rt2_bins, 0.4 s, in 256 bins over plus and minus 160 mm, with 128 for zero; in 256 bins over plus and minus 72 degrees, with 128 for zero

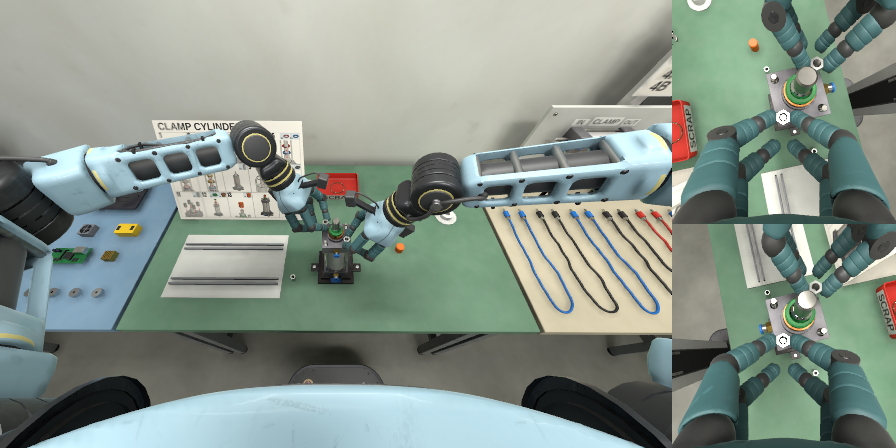R 386 -43 189, 10 45 -89, 98 -22 0, 11, tips 19 -14 132, 19 13 131, -19 12 131, -19 -12 131. L 439 42 187, -10 -44 -89, -97 22 0, 11, tips 19 13 131, 19 -14 131, -19 -11 131, -19 12 131. Base. Head 0 54. Camera 127 0 620, 58 0 -81, 0 -100 0

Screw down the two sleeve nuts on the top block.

0 127 129 127 127 128 117 255 128 140 122 128 112 119 128 110 119 128 146 119 130 128 128 128 128 118 255 128 118 123 128 144 120 128 144 119 128 113 119 128 128 128 128 128
